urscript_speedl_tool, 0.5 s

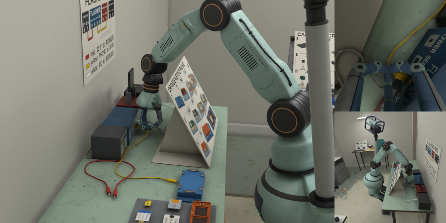R -68 652 1504, -12 99 -9, -98 -10 18, 0, tips 0 -9 132, 5 0 132, -7 -2 131. Base. Camera 1472, 1 36 93, 100 -2 0

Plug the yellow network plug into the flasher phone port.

speedl(in_tool([0.000, -0.027, -0.003, 0.00, 0.00, 0.00]), a=5)
rq_move(247)
set_thumb([0.000, -0.011, 0.009])
set_index([0.012, 0.006, 0.013])
set_middle([-0.009, 0.007, 0.011])
set_base([0.000, 0.000, -0.001])
